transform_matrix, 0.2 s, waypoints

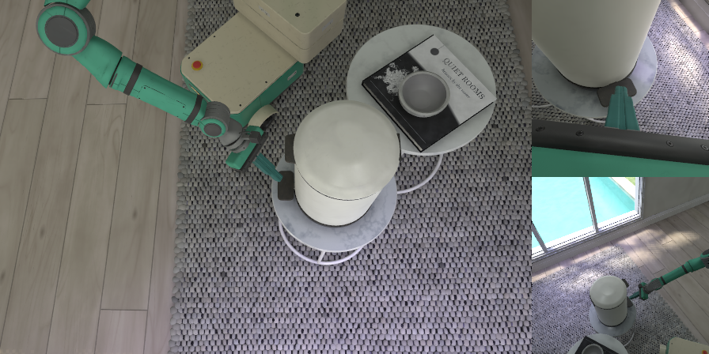R 228 555 550, -16 62 -77, 97 25 0, 0. Camera 457 859 1740, -16 -26 -95, -72 69 -7
matrix: -0.195 0.967 -0.164 0.228 0.740 0.255 0.622 0.555 0.643 0.000 -0.766 0.550; gripper: 0.000

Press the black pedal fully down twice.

matrix: -0.194 0.967 -0.162 0.221 0.741 0.253 0.622 0.565 0.643 0.001 -0.766 0.532
